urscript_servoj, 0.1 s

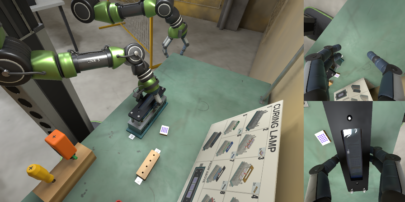R joints -37 -1 86 -36 -66 -113, 438 -22 93, -2 1 -100, -94 35 2, 50, tips 0 -34 145, 12 33 146, -12 33 147. L joints 3 -2 103 -13 -65 -159, 512 263 191, -2 -1 -100, 93 37 -2, 63, tips 0 41 145, 12 -39 146, -12 -39 146. Torso joints 839. Base. Camera 542 -471 622, -13 66 -74, 98 20 1
servoj([-0.6476, -0.0196, 1.5032, -0.6198, -1.1582, -1.9722]) # right
rq_move(154) # right
set_thumb([0.000, -0.034, 0.145]) # right
set_index([0.012, 0.033, 0.146]) # right
set_middle([-0.012, 0.033, 0.147]) # right
servoj([0.0455, -0.0306, 1.8011, -0.2334, -1.1310, -2.7740]) # left
rq_move(128) # left
set_thumb([0.000, 0.041, 0.145]) # left
set_index([0.012, -0.039, 0.146]) # left
set_middle([-0.012, -0.039, 0.146]) # left
set_torso([0.839])
set_base([0.000, 0.000, 0.0000])

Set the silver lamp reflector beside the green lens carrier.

servoj([-0.6482, -0.0229, 1.5193, -0.6188, -1.1681, -1.9789]) # right
rq_move(184) # right
set_thumb([0.000, -0.010, 0.138]) # right
set_index([0.012, 0.013, 0.142]) # right
set_middle([-0.012, 0.013, 0.142]) # right
servoj([0.0451, -0.0313, 1.8016, -0.2344, -1.1308, -2.7736]) # left
set_index([0.012, -0.040, 0.146]) # left
set_middle([-0.012, -0.040, 0.146]) # left
